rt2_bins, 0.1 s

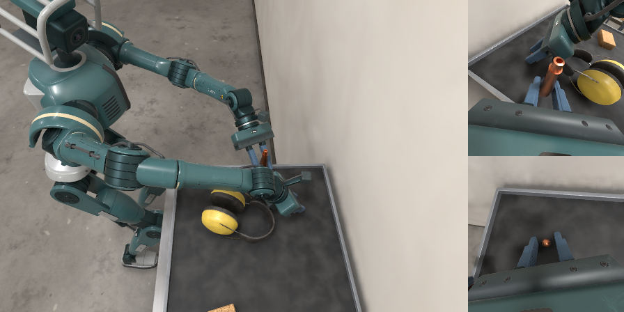R 677 -352 18, 55 20 -81, 35 -94 0, 34. L 588 -265 66, 32 -76 -57, -92 -40 2, 23. Camera 480 -829 838, 2 62 -78, 100 -3 1

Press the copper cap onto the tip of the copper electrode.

0 128 128 128 128 128 128 255 128 128 128 128 128 128 255
